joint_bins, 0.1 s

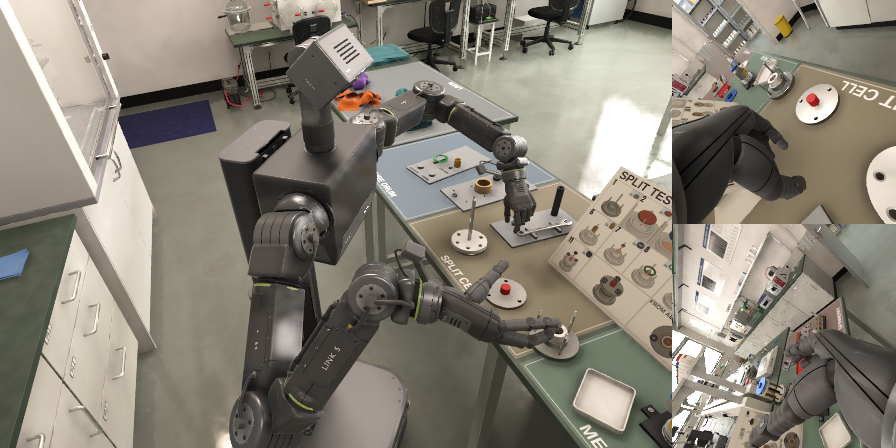R joints 14 53 19 142 48 -66 131, 475 -271 409, 69 73 5, 71 -65 -27, 81, tips 13 -10 103, 18 89 104, 3 90 105, -11 90 102, -24 88 86. L joints 82 80 -95 112 106 -47 -38, 450 287 111, 1 0 -100, -51 86 -1, 22, tips 13 -15 104, 13 -63 105, 5 -36 63, -8 -34 56, -18 -33 50. Torso joints 751. Base. Camera 434 -729 852, -36 72 -60, 92 39 -8

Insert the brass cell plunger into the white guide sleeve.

128 128 128 128 128 128 128 255 128 128 128 128 128 128 128 128 128 128 128 128 128 128 128 126 141 129 130 127 129 129 70 128 128 128 128 128 128 128 128 128 128 128 128 128 128 128 128 128 128 128
